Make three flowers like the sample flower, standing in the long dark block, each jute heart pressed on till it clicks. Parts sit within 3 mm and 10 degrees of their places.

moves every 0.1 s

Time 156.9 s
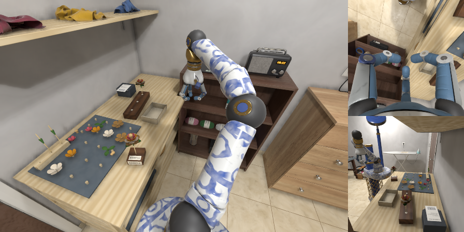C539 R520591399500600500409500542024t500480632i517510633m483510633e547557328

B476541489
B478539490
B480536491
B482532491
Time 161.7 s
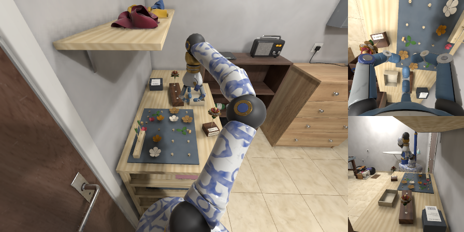C539 R520595401500600500409500540028t500478632i519511633m481511633e548558329

R494543512500489500500t500489502i510506502m489506502
R493547513500487501500
R493548513501486501500m497502501
R493548513501486500500
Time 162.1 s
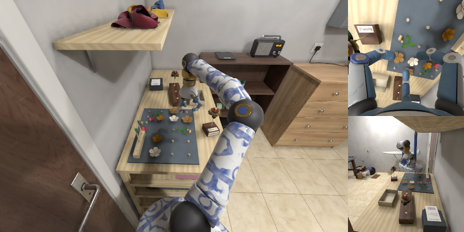C539 R517615406500600499403500523050t500467634i528516634m471517635e552566334

R493548513501487500500
R494549512500487500500
R494547511500487501500
R495540509501489501500
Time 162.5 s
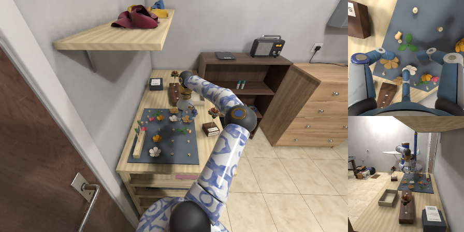C539 R515636412500600499400500504051t500467634i529516634m471517635e553576341

R496531506501492500500
R499519503501496500500
R499510502
R500504500
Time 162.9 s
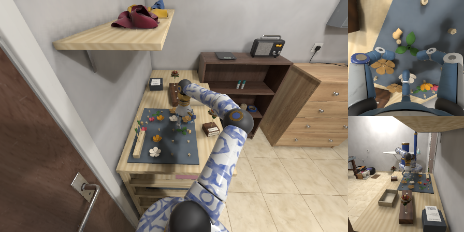C539 R514645414500600500400500496051t500467634i529516634m471517635e554581343

R500501500
hold
hold
R501503499503501498500
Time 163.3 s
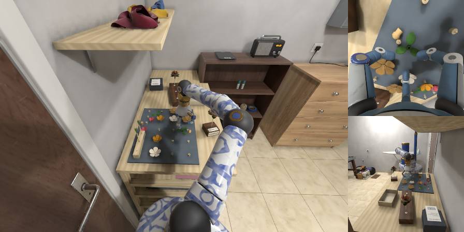C539 R514646414500600500400500496051t500467634i529516634m471517635e554581343

R502508498507502496500
R503513498511504494500
R503515498513505494500
R501513497509503496500
